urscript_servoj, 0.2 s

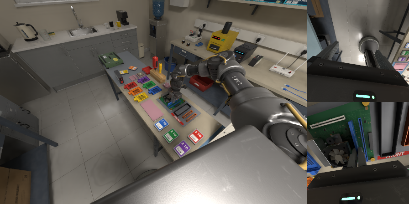R joints 86 37 -122 72 -56 7 25, 570 -397 50, 0 -1 -100, -98 -22 0, 5. L joints -30 139 34 102 -73 38 136, 476 417 439, 0 0 -100, 0 -100 0, 110. Torso joints 872. Base. Camera 118 -28 704, 59 -25 -76, -39 -92 0
servoj([1.5001, 0.6516, -2.1324, 1.2515, -0.9773, 0.1214, 0.4334]) # right
rq_move(244) # right
servoj([-0.5238, 2.4283, 0.5959, 1.7881, -1.2668, 0.6679, 2.3708]) # left
rq_move(0) # left
set_torso([0.872])
set_base([0.000, 0.000, 0.0000])

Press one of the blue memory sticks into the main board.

servoj([1.4784, 0.6437, -2.1352, 1.2268, -0.9594, 0.1294, 0.4221]) # right
rq_move(255) # right
servoj([-0.5306, 2.4380, 0.5971, 1.7765, -1.2663, 0.6735, 2.3681]) # left
set_torso([0.871])
set_base([0.000, 0.000, 0.0003])
